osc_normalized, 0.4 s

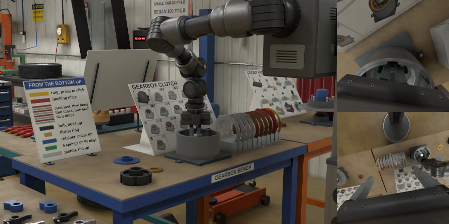R 356 -150 1356, 0 0 -100, 0 100 0, 110. L 474 107 869, 0 0 -100, -68 -74 0, 11. Camera -720 1420 1268, 71 -69 -16, -70 -71 0

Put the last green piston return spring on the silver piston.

[0.000, 0.000, 0.000, 0.000, 0.000, 0.000, -1.00, 0.000, -0.003, 0.003, 0.000, 0.000, 0.000, 0.62]
